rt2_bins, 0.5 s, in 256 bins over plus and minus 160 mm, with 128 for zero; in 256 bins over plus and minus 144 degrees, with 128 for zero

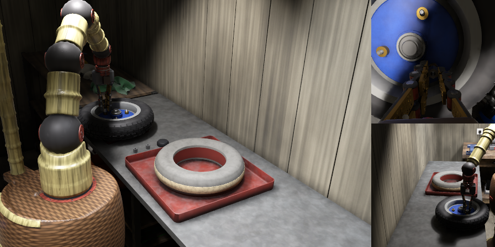R 558 421 112, 0 0 -100, -94 33 0, 17. Base. Camera -600 -960 849, 72 55 -42, 62 -78 3

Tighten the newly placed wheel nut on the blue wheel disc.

0 128 128 128 128 128 144 206 128 128 128
